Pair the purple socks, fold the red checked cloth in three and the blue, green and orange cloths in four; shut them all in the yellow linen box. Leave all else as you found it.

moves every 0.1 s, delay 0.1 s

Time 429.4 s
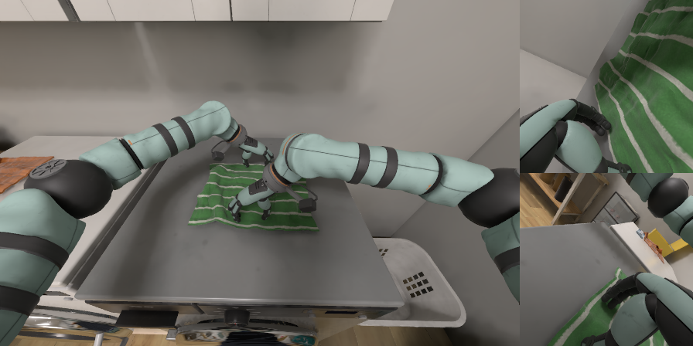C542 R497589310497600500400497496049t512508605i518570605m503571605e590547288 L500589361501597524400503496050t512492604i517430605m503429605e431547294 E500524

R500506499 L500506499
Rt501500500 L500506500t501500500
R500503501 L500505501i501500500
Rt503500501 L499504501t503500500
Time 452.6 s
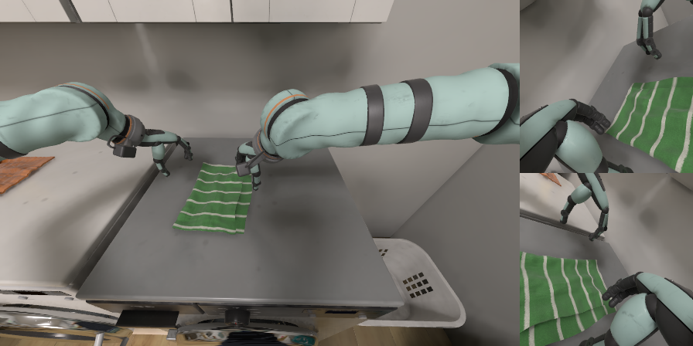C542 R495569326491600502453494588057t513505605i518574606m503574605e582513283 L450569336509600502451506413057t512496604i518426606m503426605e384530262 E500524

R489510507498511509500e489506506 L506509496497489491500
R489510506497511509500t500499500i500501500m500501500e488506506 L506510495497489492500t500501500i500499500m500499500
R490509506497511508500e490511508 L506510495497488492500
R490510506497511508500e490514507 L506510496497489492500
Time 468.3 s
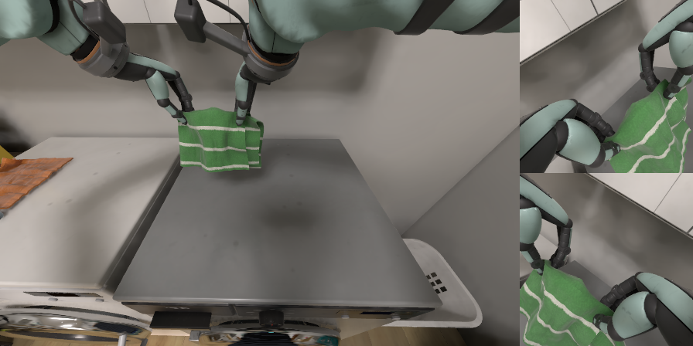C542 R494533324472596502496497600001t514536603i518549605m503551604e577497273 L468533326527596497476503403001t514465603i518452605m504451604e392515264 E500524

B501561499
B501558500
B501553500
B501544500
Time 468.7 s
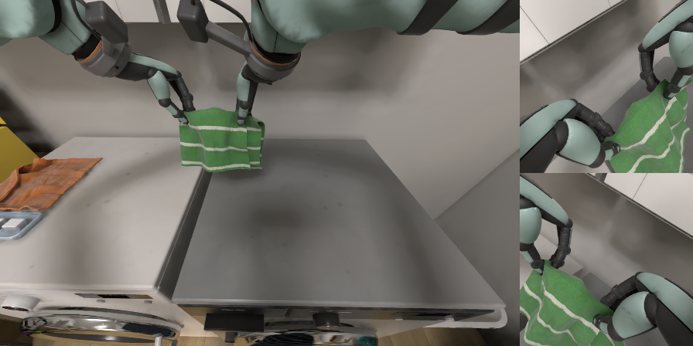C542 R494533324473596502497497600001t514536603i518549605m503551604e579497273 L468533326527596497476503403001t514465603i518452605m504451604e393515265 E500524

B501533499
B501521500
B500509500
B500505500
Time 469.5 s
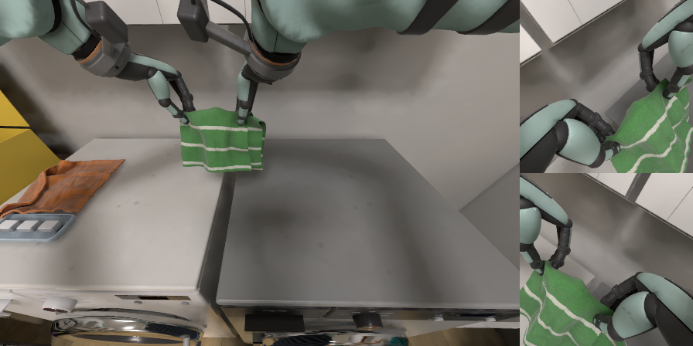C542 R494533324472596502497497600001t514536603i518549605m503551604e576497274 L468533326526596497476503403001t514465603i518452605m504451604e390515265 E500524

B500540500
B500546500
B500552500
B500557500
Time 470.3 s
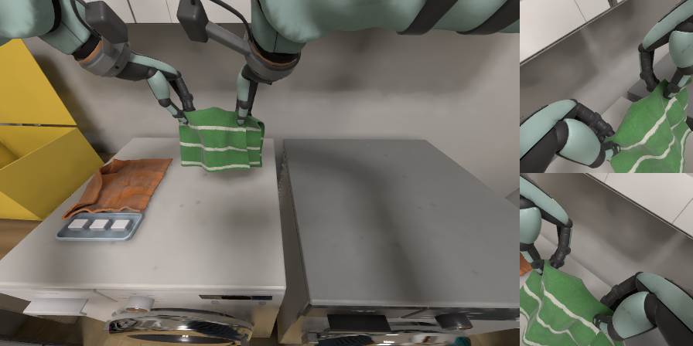C542 R494533324472596502497497600001t514536603i518549605m503551604e578497273 L468533326527596497476503403001t514465603i518452605m504451604e392515265 E500524

B500570500
B500571501
B500570501
B500567500
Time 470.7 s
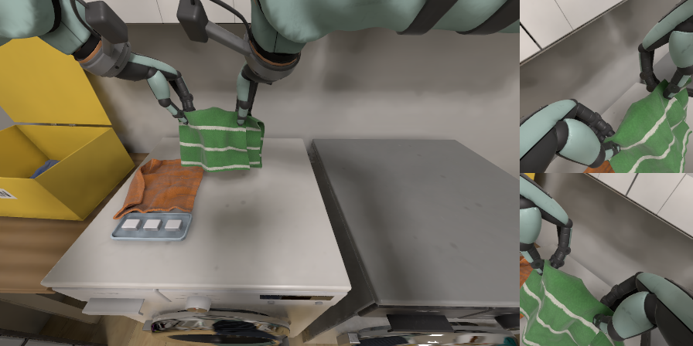C542 R494533324472596502497497600001t514536603i518549605m503551604e578497273 L468533326527596497476503403001t514465603i518452605m504451604e392515265 E500524

B500565500
B500562500
B500558500
B500553500
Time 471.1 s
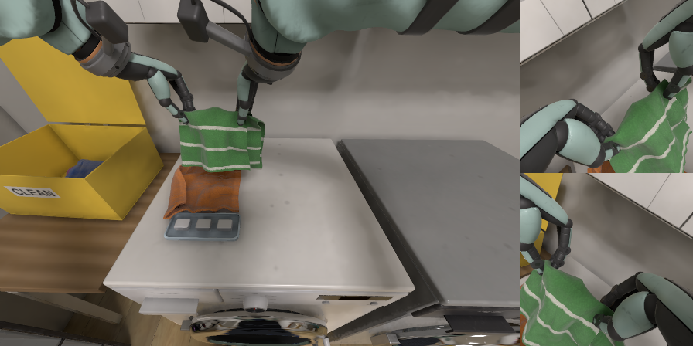C542 R494533324473596502497497600001t514536603i518549605m503551604e578497273 L468533326527596497476503403001t514465603i518452605m504451604e393515265 E500524

B500547500
B500541500
B500535500
B500527500
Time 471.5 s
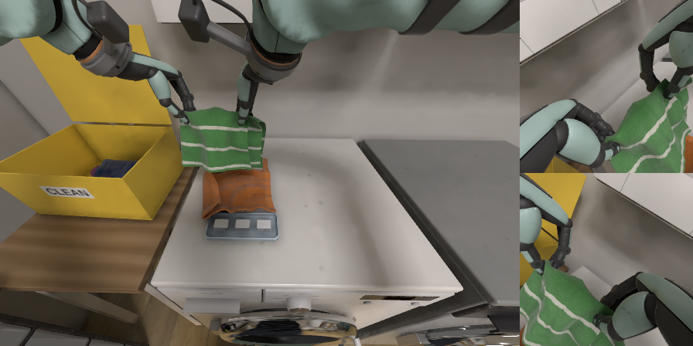C542 R495533324473596502497497600001t514536603i518549605m503551604e579497273 L469533326527596497476503403001t514465603i518452605m504451604e394515265 E500524

B500520500
B500512500
B500506500
B502509503
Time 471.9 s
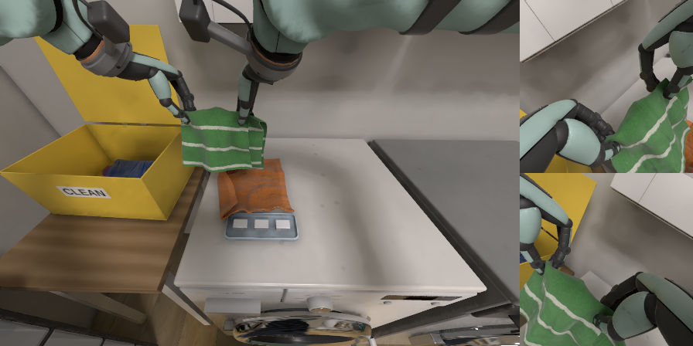C542 R495533324473596502497497600001t514536603i518549605m503551604e579497273 L469533326527596497476503403001t514465603i518452605m504451604e394515265 E500524

B504521509
B506536514
B508547518
B509554520
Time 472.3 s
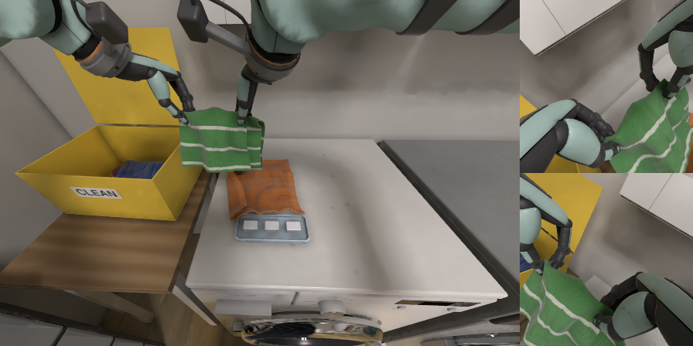C542 R494533324471596502497497600001t514536603i518549605m503551604e574497274 L468533327526597497476503403001t514465603i518452605m504451604e389515265 E500524

B509554521
B508549519
B506540516
B504527510
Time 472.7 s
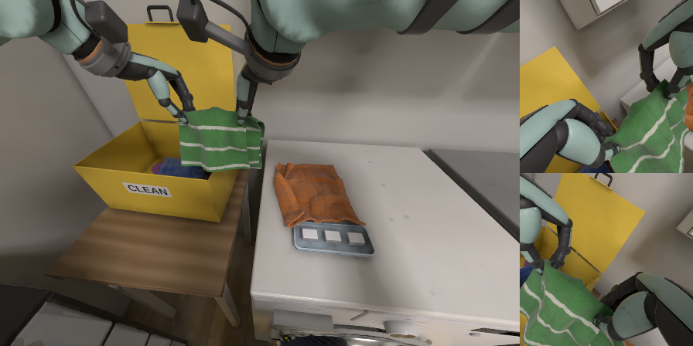C542 R494533324473596502497497600001t514536603i518549605m503551604e580497273 L469533326528596497476503403001t514465603i518452605m504451604e394515264 E500524

B502512505
B505510509
B511519520
B517530529
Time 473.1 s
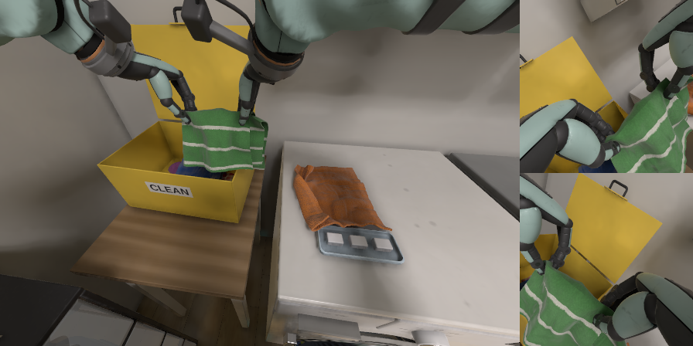C542 R495532324472596502497497600001t514536603i518549605m503551604e579497274 L469533326527596497476504403001t514465603i518452605m504451604e393515266 E500524

B519534532
B516529527
B508515515
hold
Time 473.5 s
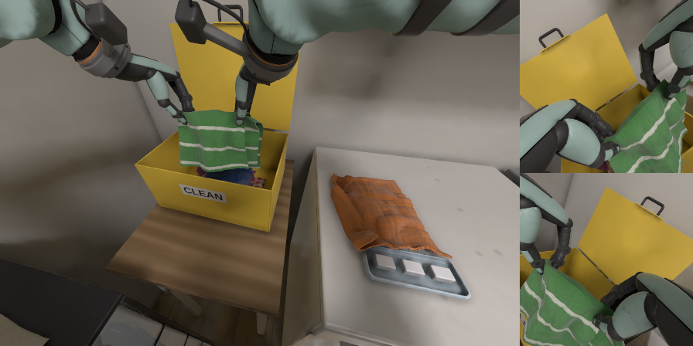C542 R494533324473596501497498600001t514536603i518549605m503551604e580496272 L468534327528596496477503403001t514465603i518452605m504451604e395515263 E500524

hold
hold
hold
hold
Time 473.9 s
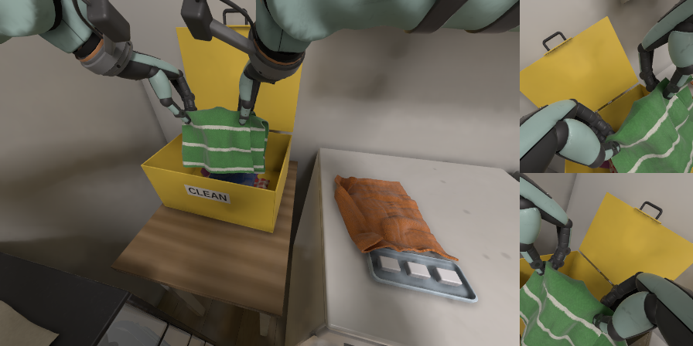C541 R495532324471596503497496600001t514536603i518549605m503551604e576497274 L469532326526596497476504403001t514465603i518452605m504451604e391515266 E500524

hold
hold
hold
hold
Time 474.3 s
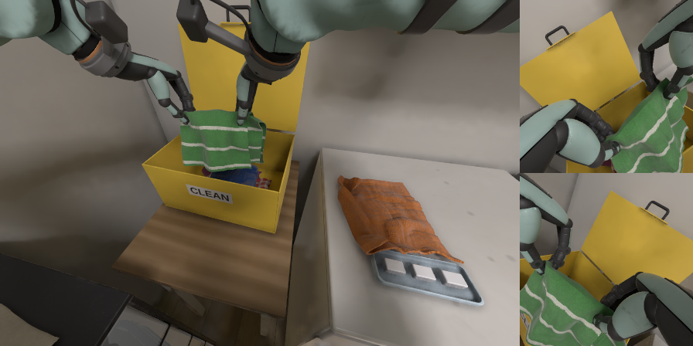C542 R494533324473596502497497600001t514536603i518549605m503551604e579497273 L468533326527596497476503403001t514465603i518452605m504451604e393515264 E500524

hold
E502500
E518498
E545495
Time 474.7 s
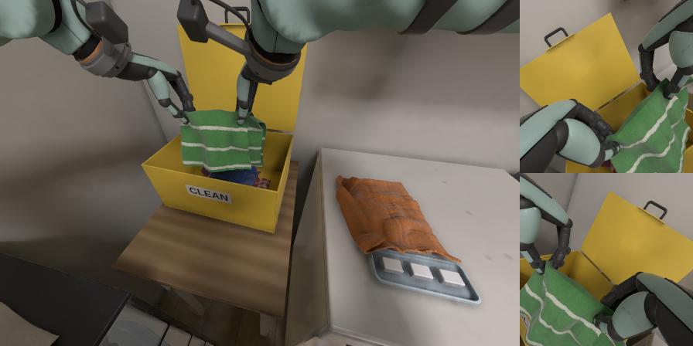C542 R494533324472596502497497600001t514536603i518549605m503551604e578497273 L468533327527596497476503403001t514465603i518452605m504451604e393515265 E500524

E568493
E574492
E556494
hold
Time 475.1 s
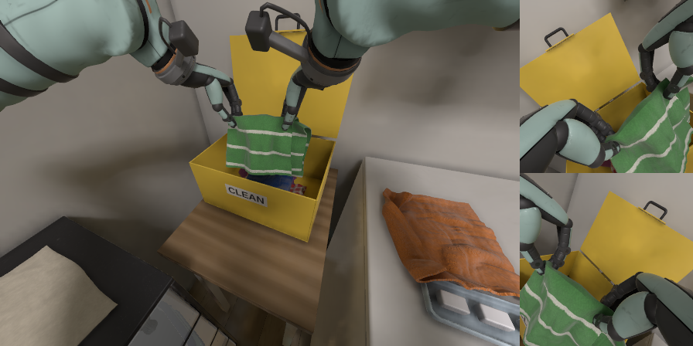C540 R517534323474596508519497598001t514536603i518549605m503551604e587498255 L492534331526596491455503411001t514465603i518452605m504451604e404516288 E514523

hold
hold
hold
hold
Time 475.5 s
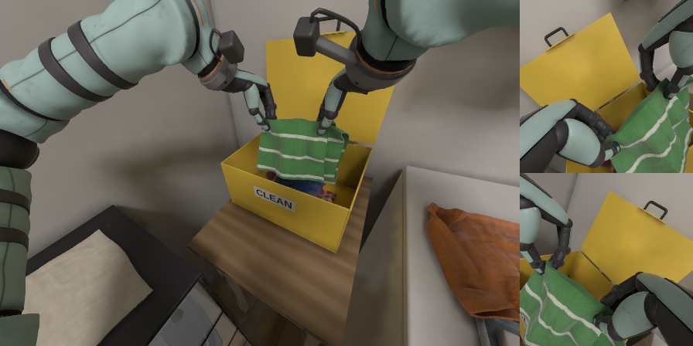C538 R527534321475596511529497596001t514536603i518549605m503551604e589498246 L503535332525596488446503416001t514465603i518452605m504451604e411517298 E520522

hold
hold
hold
hold
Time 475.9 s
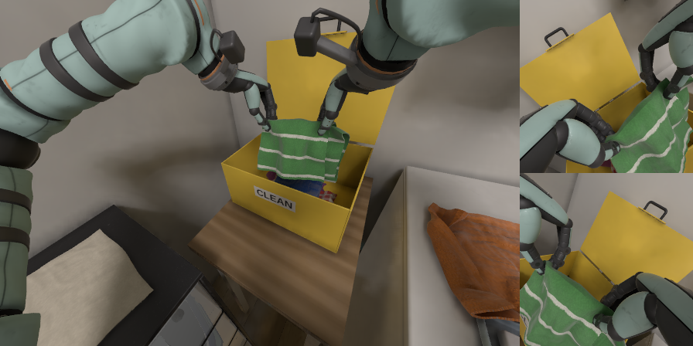C538 R527534321475596511529497596001t514536603i518549605m503551604e589498246 L503535332525596488446503416001t514465603i518452605m504451604e411517298 E520522

hold
hold
hold
hold
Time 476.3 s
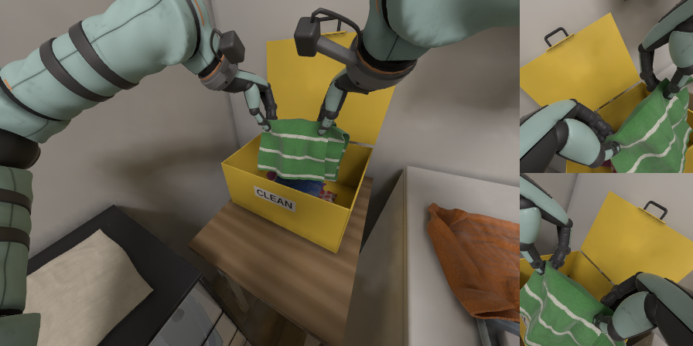C538 R527534321475596511529497596001t514536603i518549605m503551604e589498246 L503535332525596488446503416001t514465603i518452605m504451604e411517298 E520522

hold
hold
hold
hold
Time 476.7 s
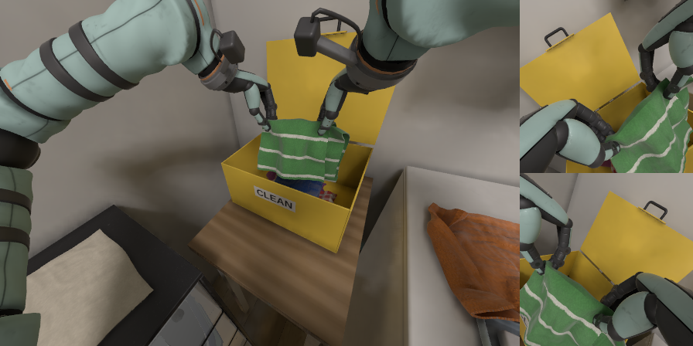C538 R527534321475596511529497596001t514536603i518549605m503551604e589498246 L503535332525596488446503416001t514465603i518452605m504451604e411517298 E520522

R500499507498502501500 L501499508499502501500
R499501515497504501500 L501500518497504502500
R499502518496505501500 L501501523496505503500
R499501518496505501500 L501501523497505503500
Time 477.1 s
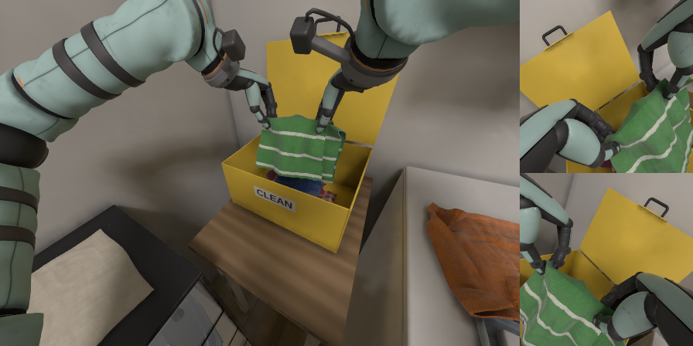C538 R526535324474596509532500595001t514536603i518549605m503551604e587499249 L503535336523596485443501417001t514465603i518452605m504451604e413518300 E520522

R499501517496505501500 L502500522497504502500
R499502516497505501500 L502501520497504502500
R499508514497504502500 L501508516497504503500
R500516511496503503500 L501516513496503503500
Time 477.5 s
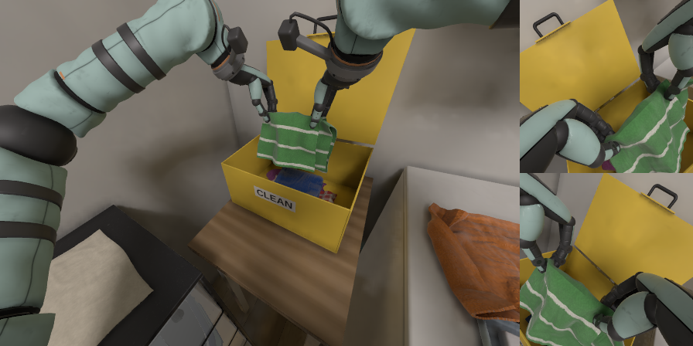C538 R526536332473596505539506592001t514536603i518548605m503551604e580501254 L503536346518596478438494422001t514465603i518452605m504451604e420519303 E520522

R501519510495502504500 L501519512495502503500
R500519509495502504500 L501519512496502504500
R500519509496502503500 L501518511496502504500
R500519508496502503500 L500519510496501503500
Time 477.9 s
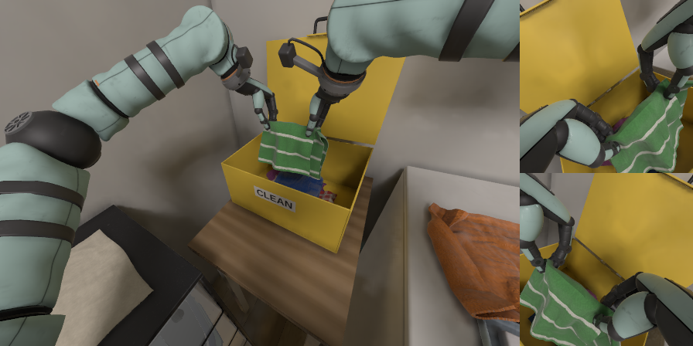C538 R525544338468595498542516589001t514536603i518548605m503551604e577506259 L503544352512595470435485426001t514465603i518452605m504451604e426523306 E520522

R500520504496502503500 L500520505497501502500
R499521499 L500521499498501502500
R500522497498500501500 L500521497498500502500
R500521497498500502500 L500522497498499502500
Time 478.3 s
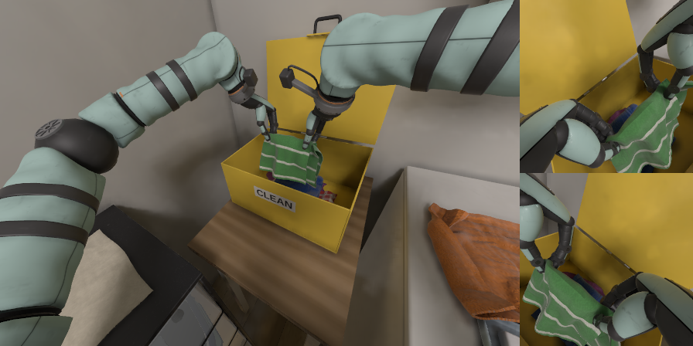C538 R525554340465593494543522587001t514536603i518548605m503551604e577511262 L503554354507593465434478428001t514465603i518452605m504451604e428527308 E520522

R500522497498500502500 L500522497498500501500
R500522497498500502500 L500522498498500501500
R500522497498500501500 L500522498498500502500
R500522497498500501500 L500522497497500502500
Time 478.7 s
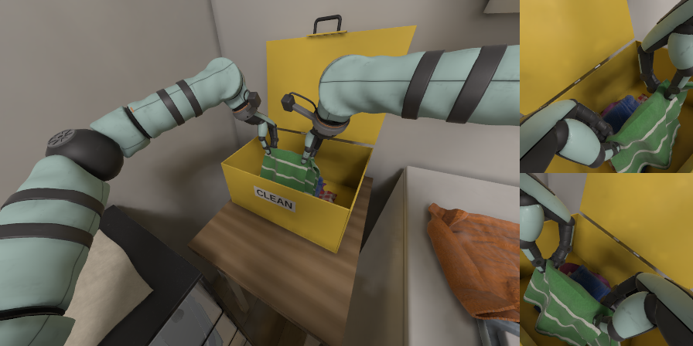C538 R524565339462592491543526587001t514536603i518548605m503551604e579516264 L503565354505592462435474428001t514465603i518452605m504451604e427532309 E520522

R501522497498500502500e501512505 L499522497e503508503
R500520498498500502500 L499520498498500501500
R500511498 L500511498
hold
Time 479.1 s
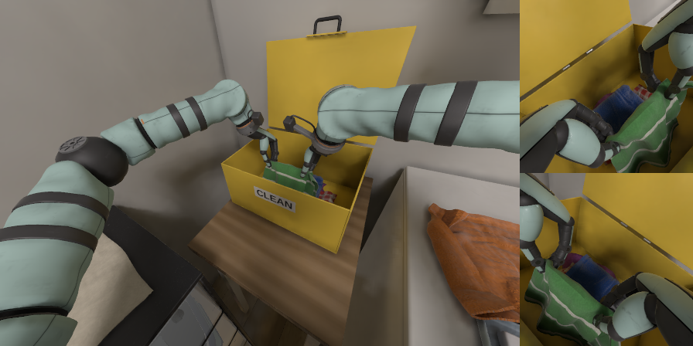C538 R524575339460591488542530586001t514536603i518548605m503551604e580521266 L503575354503591458436470429001t514465603i518452605m504451604e427535310 E520522

hold
hold
hold
hold
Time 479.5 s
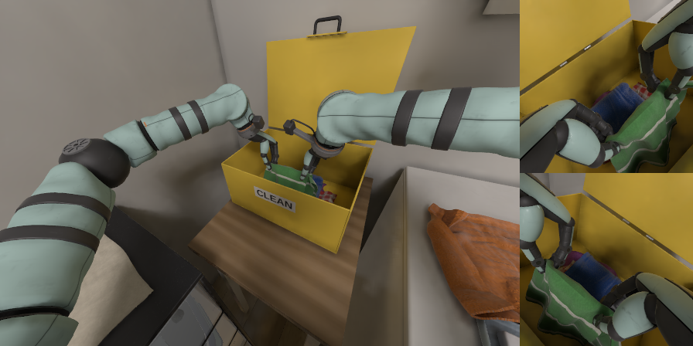C538 R524576339460591488542530586001t514536603i518548605m503551604e580521266 L503576353503591458436470430001t514465603i518452605m504451604e427536310 E520522

hold
hold
hold
R500504497499500501500 L499503497499500501500
R499509495497500502500 L498509496498500502500
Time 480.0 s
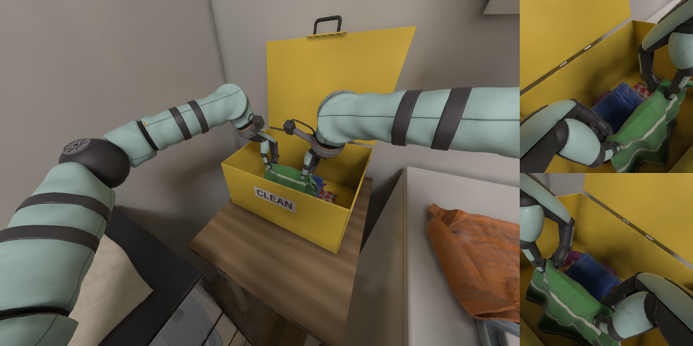C538 R524576339460591488542530585001t514536603i518548605m503551604e580521266 L503576353503591458436470429001t514465603i518452605m504451604e427536310 E520522

R499511495497499502500 L499511495497500503500
R499510496497499502500 L499510496
R502508501499500501500 L502508501
R505506506 L505506506
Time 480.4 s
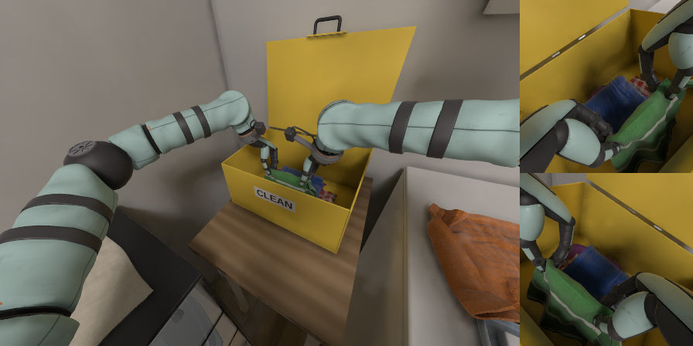C538 R523581337458589483541535584001t514535603i518548605m503550604e580524267 L502581352501589455437465431001t514465603i518452605m504451604e427537311 E520522

R507505508501500499500 L506505508501500500500
R507505509502500499500 L506505509502500499500
R507505508502500499500 L507504509
R507505508502500499500 L507505509502500499500
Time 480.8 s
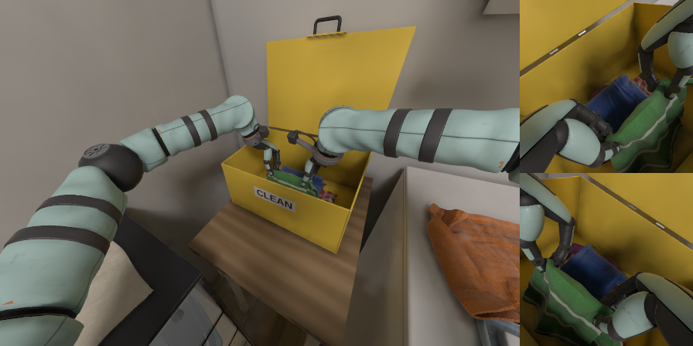C538 R526584341458589484541534585001t514535603i518548605m503550604e580527268 L504584356501590456437467430001t514465603i518452605m504451604e431540312 E520522

R507506510502500498500 L507506510503500499500
R508508512503500498500 L508507511504500498500
R509508513504500498500 L508508512504500497500
R509508512505500497500 L508509513504500497500
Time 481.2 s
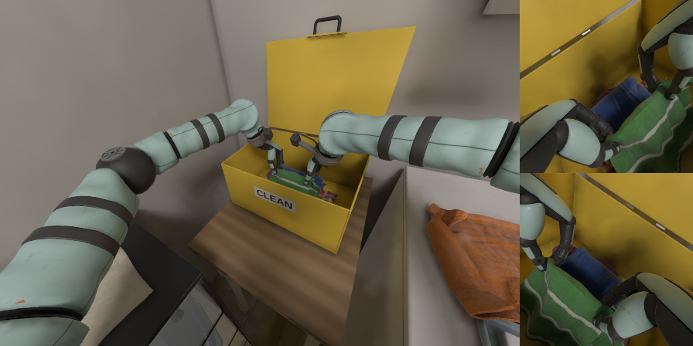C538 R529588347460591487542530586001t514535603i518548605m503550604e578531269 L507588361503591459436470429001t514465603i518452605m504451604e436543313 E520522

R509508512505500497500 L508508512504500498500
R509508512504500497500 L508508512504500498500
R508506511504500498500 L508506511504500497500
R507505510504501498500 L507505510505500497500
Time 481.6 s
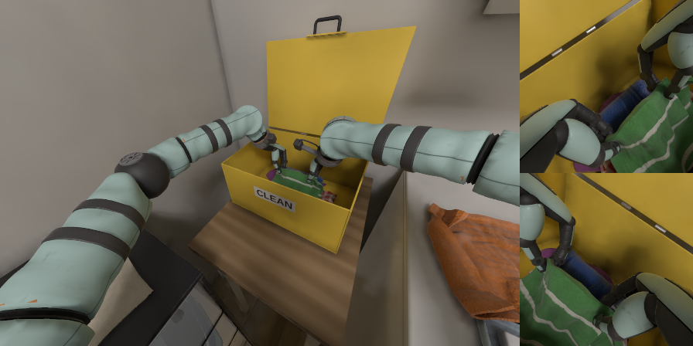C538 R533592353464593492542523587001t514536603i518548605m503550604e576535271 L511592368506593464435476428001t514465603i518452605m504451604e441547314 E520522

R507504509504501497500 L507504509505500498500
R507504509505500497500 L507504509504500498500
R507504510505500497500 L507504510504500497500
R507504509504500498500 L506504509504500497500
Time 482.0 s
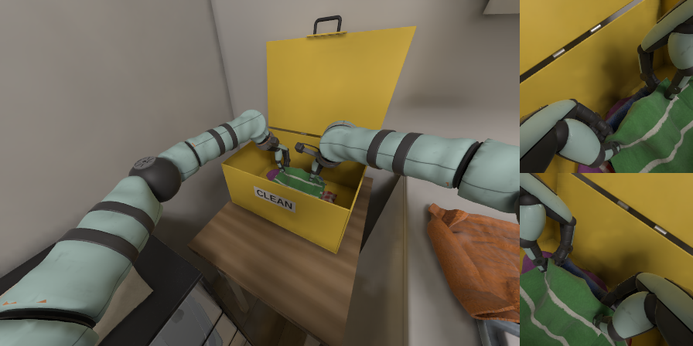C538 R536595358468595498544516588001t514536603i518548605m503550604e575538272 L515595373510595469434483427001t514465603i518452605m504451604e446550314 E520522

R504502504 L503501504
R501499500
Rm500497499 L500497498501499500500
hold
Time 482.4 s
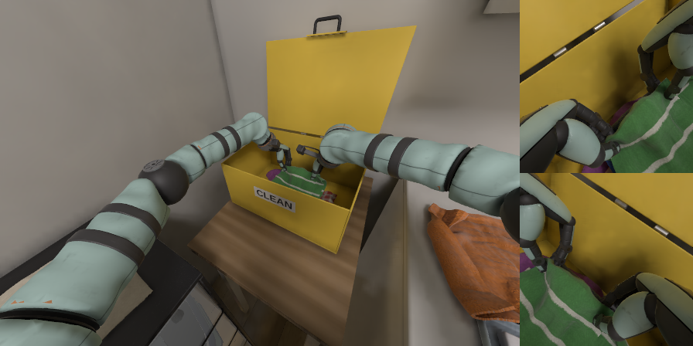C538 R538597361470595501544513589001t514536603i518548605m503550604e573540272 L516597376512595472433488427001t514465603i518452605m504451604e449551313 E520522

hold
hold
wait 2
L499498497
R500498498
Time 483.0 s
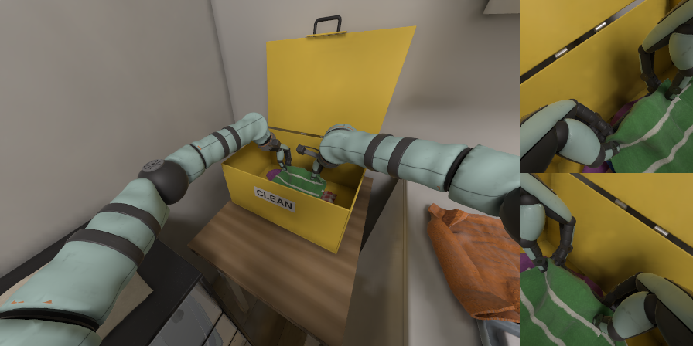C538 R538597362470595502544513589001t514536603i518548605m503550604e573540272 L516596376513595473434488426001t514465603i518452605m504451604e448551314 E520522

hold
hold
hold
R501498498501500499500 L500498498501500499500t500491497i499507498
R501498499502500499500i499492497 L501498499502501499500t500492497m500501500
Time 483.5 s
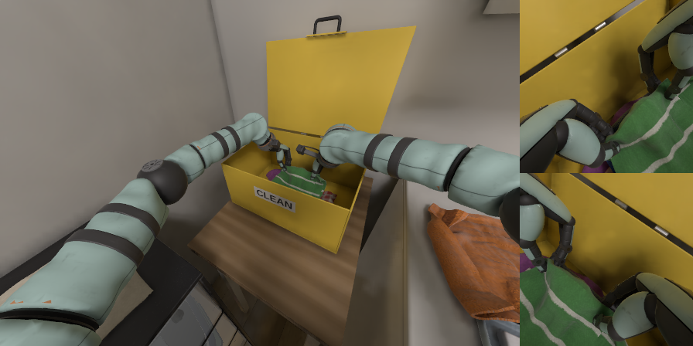C538 R538597362470595502544512589001t514536603i518548605m503550604e573540272 L516597376513596473434488426001t514465603i518452605m504451604e448551314 E520522

R501499500502500499500t500506498i499495498m501499500 L501499500502501499500t500496498i500504498m500500501
R502499500502500498500t499497501i499500500m500501501 L502499500502500499500t499503500i500499500m500499501
R502499500502500498500t499489501i500506500m500505501 L502499500502500499500t499511501i500493500m500495501
R502498500503500499500t499490502i500504501m500502501 L501499499502500499500t499508502i500496501m500498501
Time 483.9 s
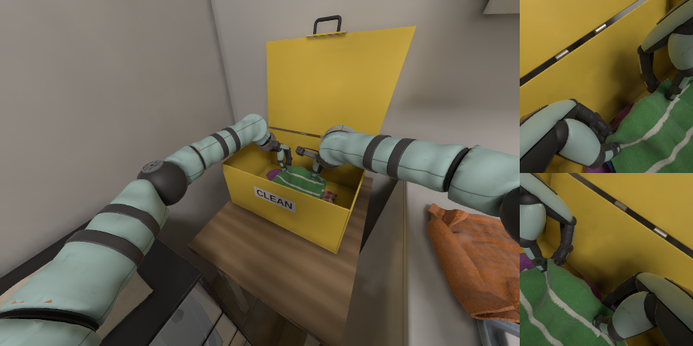C538 R538597362472596504544509589003t513534603i518549605m503551605e573540272 L517597377514596476433491426003t513467603i518452605m504450605e448552314 E520522

R501499500503500499500t500487501i500509501m500507501 L501499499502500498500t500512501i500491500m500493500
R502499500502500499500t500495500i500503500m500502500e496500501 L501499500502500498500t500504500i500497500m500498500
R501498499502500499500t500493500i500507500m500507500e496500502 L501499500502500499500t500507500i500493500m500493500
R501497499502500498500t500494500i500506500m500506500 L501497500502500499500t500506500i500494500m500494500
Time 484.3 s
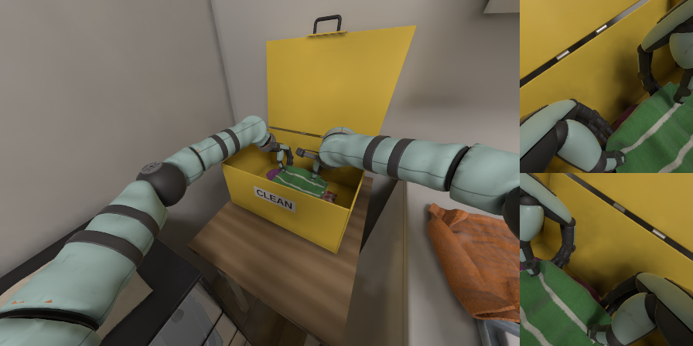C538 R539597363474596508544505590021t513522604i518556605m503556605e573539272 L517597378517596478433495426020t513477604i518444605m504445605e447553314 E520522

R501492499t500495500m500505500 L501491499502500499500
R501487499501500500500 L501486498
R501484498501500500500 L500484498
R501484498 L500484498501500499500
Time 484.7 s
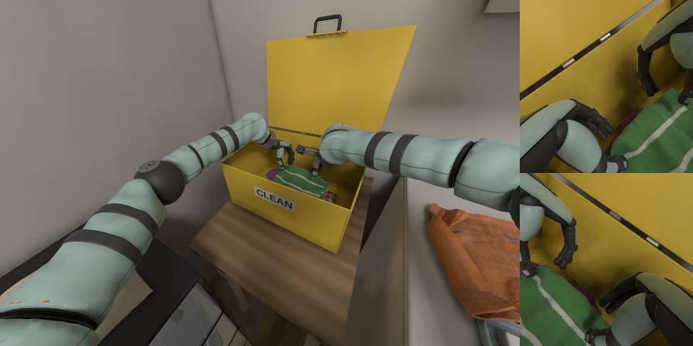C538 R539594364475596510544503590031t513517604i518562606m503562605e573537272 L518593379518596480433497426031t513482605i518439605m504439605e447552314 E520522

R501484499501500499500 L500484498
R500484498 L500483497
R496480491499500501500 L496479491498500501500e499487500
R493476484497500503500 L492476484497500503500
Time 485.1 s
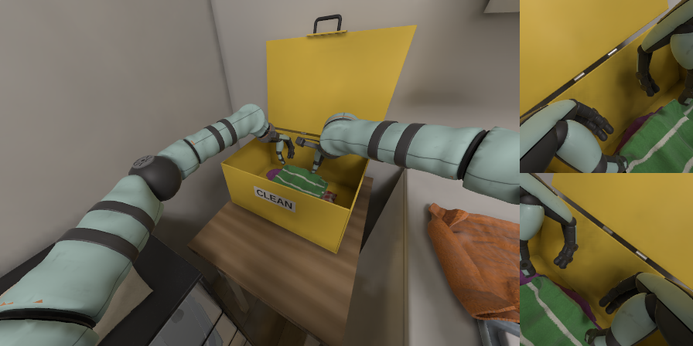C539 R539587363476597510544502590032t513517604i518562606m503562605e574534271 L518587378518596481433498426031t513483605i518438605m504439605e446549313 E520522

R490474481496500503500 L490473481496500503500
R490473481495500503500 L490473481496500503500
R491474482495500503500 L490474482496500503500
R491475482495500503500 L490474482495500503500
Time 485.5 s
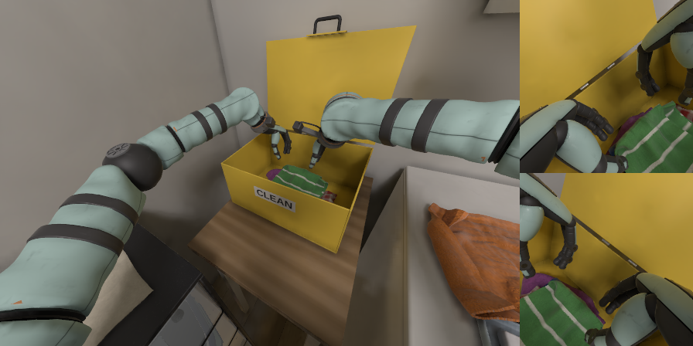C538 R535576356472596504544509589032t513517604i518562606m503562605e576527269 L513576371514596476433491426032t513483605i518438605m504439605e440541313 E520522

R490474482496500503500e498484495 L490474482495500503500
R491474481496500503500 L490474481496501503500
R492474476496500502500 L486474480496500503500
R493475472496500502500 L483474479496500503500
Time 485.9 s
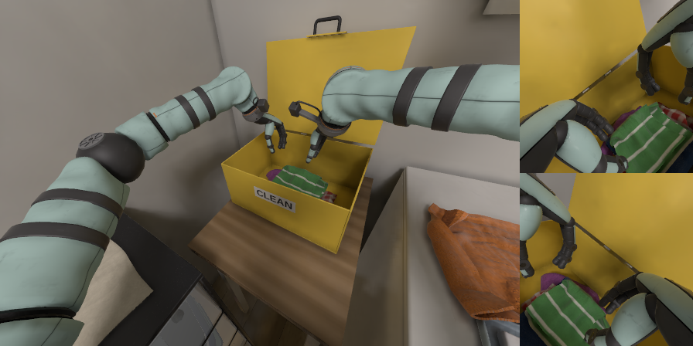C538 R530566348467595498544517588032t513517604i518562606m503562605e577519266 L508566363510595469434483427032t513483605i518438605m504439605e434534312 E520522

R494475471496500503500 L481474478496500503500
R495474470495500503500 L481474478495500502500
R495474470495500503500 L481474478495501502500
R495476472496500503500 L482476479496501503500
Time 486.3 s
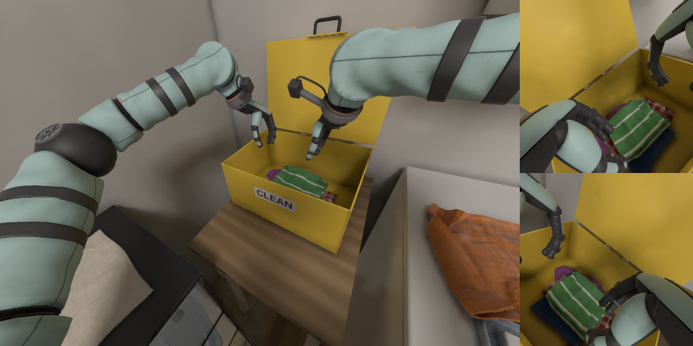C538 R527555336464593493543524587032t513517604i518562606m503562605e581511260 L500555354507593464435476428032t513483605i518438605m504439605e427528308 E520522

R497485483 L490484487
R499494494
hold
L501499499
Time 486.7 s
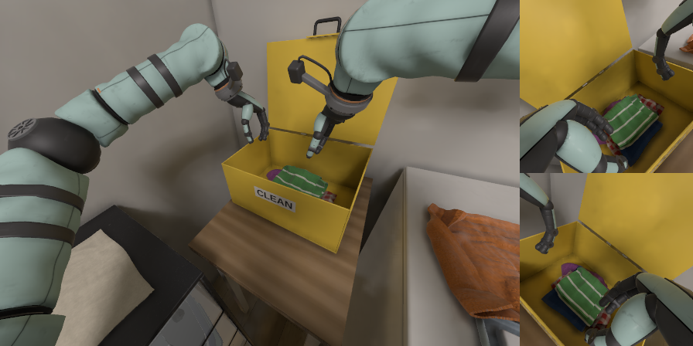C538 R526550330462592491543527586032t513517604i518562606m503562605e583507257 L496550350504592461435473429032t513483605i518438605m504439605e423525307 E520522

L500498498
E498500
E483501
E455502
